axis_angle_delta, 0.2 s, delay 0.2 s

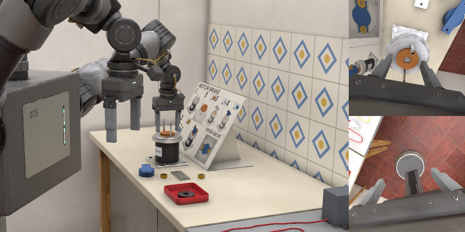R 342 -42 336, 0 0 -100, -6 -100 0, 110. L 172 829 135, 0 0 -100, -80 -59 0, 66. Camera 785 -1153 621, -28 94 -21, 96 29 1

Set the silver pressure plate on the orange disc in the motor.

right position: 0.0 -0.1 0.0
left position: 0.7 -1.2 7.1; rotation: -0.04 -0.02 1.00 4.2; gripper: 10.6
